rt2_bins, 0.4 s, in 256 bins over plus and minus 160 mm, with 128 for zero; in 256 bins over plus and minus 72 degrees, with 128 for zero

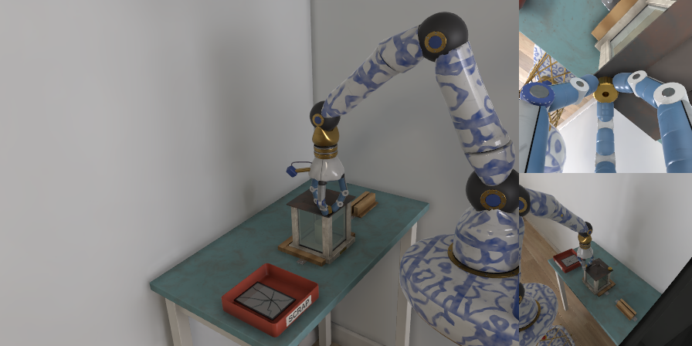R 449 46 167, -1 0 -100, 27 -96 0, 18, tips 0 -16 146, 15 8 146, -15 8 146. Base. Camera -167 1001 773, 61 -69 -40, -77 -64 -7

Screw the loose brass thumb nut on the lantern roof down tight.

0 128 128 128 127 127 37 250 128 128 128 128 128 128 128 128 128 128 128 128
